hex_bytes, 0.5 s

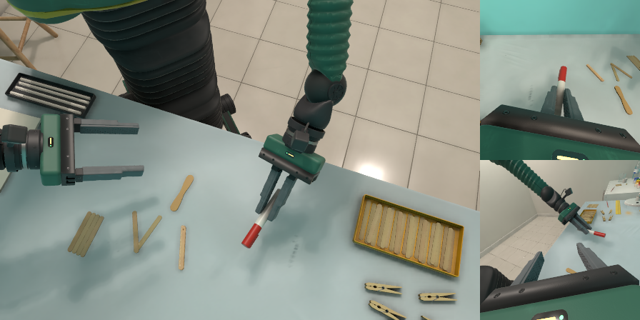R -194 560 253, 89 41 19, 22 -3 -98, 75. L 51 670 169, -37 62 -69, -82 13 56, 16. Camera 747, -1 92 38, 100 1 0

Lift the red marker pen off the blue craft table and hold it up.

92AA46C9982B5FA4D078E8828DE5EF6888BAB70FFE
